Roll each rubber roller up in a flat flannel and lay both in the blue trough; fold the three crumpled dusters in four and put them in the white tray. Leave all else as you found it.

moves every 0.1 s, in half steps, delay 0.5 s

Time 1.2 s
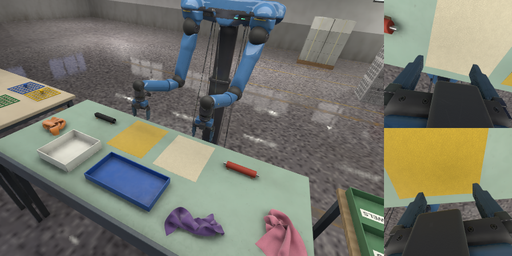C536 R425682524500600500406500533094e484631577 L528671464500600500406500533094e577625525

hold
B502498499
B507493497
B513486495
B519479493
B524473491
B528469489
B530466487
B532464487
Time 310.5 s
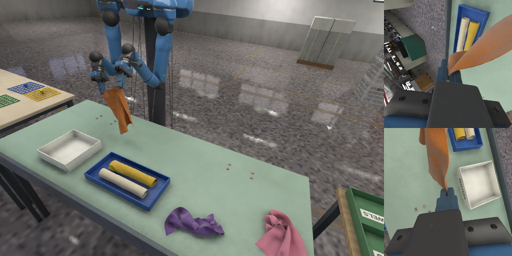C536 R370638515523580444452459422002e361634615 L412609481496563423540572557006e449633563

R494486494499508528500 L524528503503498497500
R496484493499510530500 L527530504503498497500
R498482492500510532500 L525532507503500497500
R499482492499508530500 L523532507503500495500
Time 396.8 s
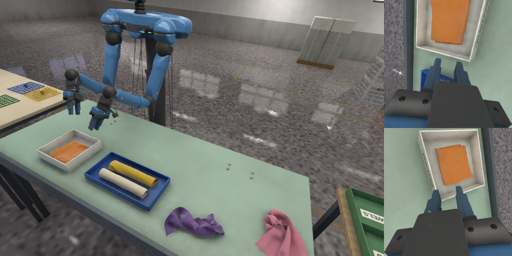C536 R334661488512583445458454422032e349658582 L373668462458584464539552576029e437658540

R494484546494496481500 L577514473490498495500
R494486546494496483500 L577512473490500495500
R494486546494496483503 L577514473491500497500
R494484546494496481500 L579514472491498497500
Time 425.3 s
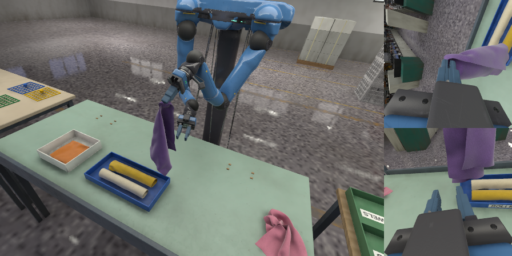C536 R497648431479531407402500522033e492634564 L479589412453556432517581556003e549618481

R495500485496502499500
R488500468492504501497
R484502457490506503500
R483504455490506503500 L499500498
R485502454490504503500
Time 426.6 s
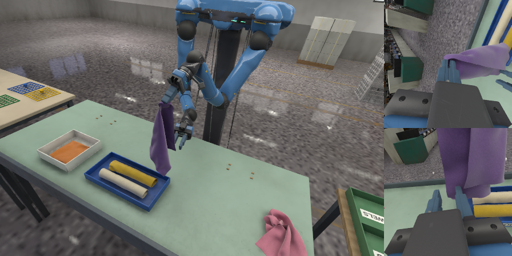C536 R492650415472520406404500528030e495634550 L479589412453556432517581556003e549618481

hold
hold
hold
hold
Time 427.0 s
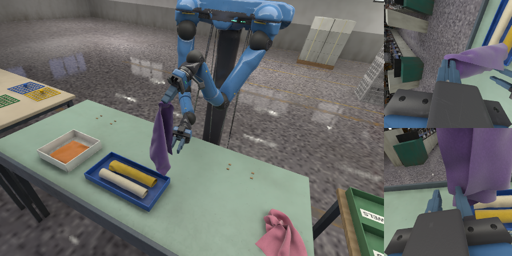C536 R490650409472518406404500529030e496634544 L479589412453556432517581556003e549618481

R502502499
hold
hold
hold
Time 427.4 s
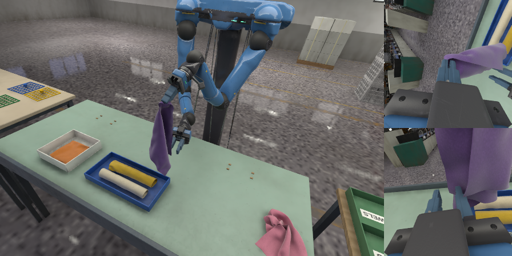C536 R489650409472518406404500529030e496633543 L479589412453556432517581556003e549618481

hold
hold
hold
hold
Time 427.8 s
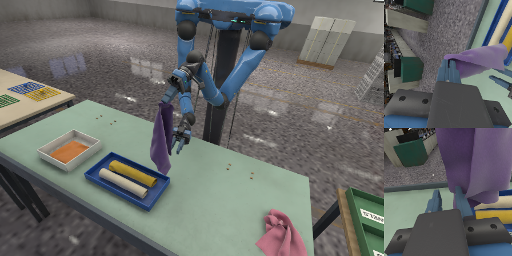C536 R489651409472518406404500529030e496633543 L479589412453556432517581556003e549618481

hold
hold
R500498506500504500500 L491498497
R499498511500508500503 L481498494
R499498515502510499503 L476500491
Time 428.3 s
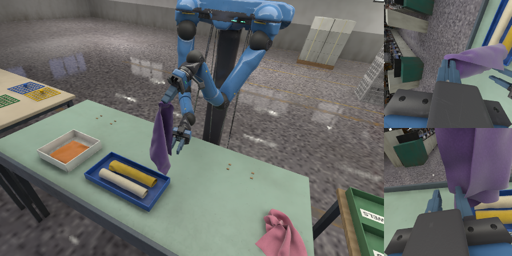C536 R489651409472518406404500529030e496633543 L479589412453556432517581556003e549618481

R499498515502510499500 L474500490
R499498517502510499500 L471500488
R499498517503512501504 L469498489
R497500516503514501500 L470498491
R496498514502514499500 L471500495
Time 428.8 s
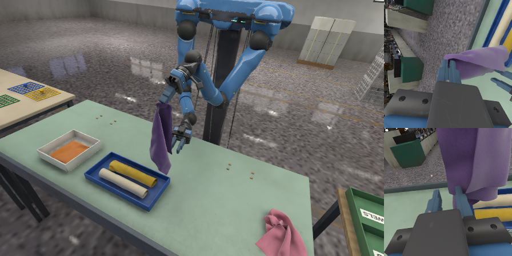C536 R489650410469518407405500532030e496633544 L477589411453556432517581556003e548617480

R494498513501514497500 L471500501
R491498511501514497500 L472498505
R489498510502514499500 L471498509
R484498507502516499500 L473500513
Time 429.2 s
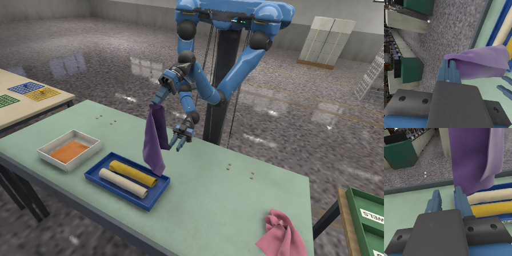C536 R489650414460520410409499541034e496634545 L470589408453556432517581556003e544614479

R480498509503520497500 L470500516
R476498510503520495500 L466498517
R472500511504522494500 L463498516
R468500512504524494500 L462500519500502500500
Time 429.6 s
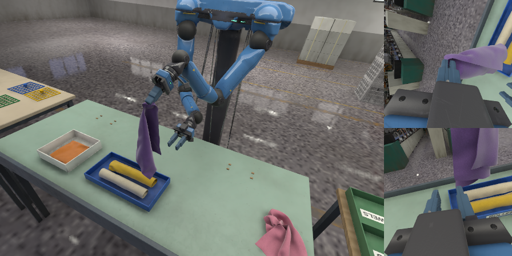C536 R488650416452521415413500549034e497634544 L464589408453556432517581556003e541611479

R464498514504526494500 L460500519
R463498514504528494500 L458498520
R461498515505528496500 L458498520
R461498515504528499500 L459500522
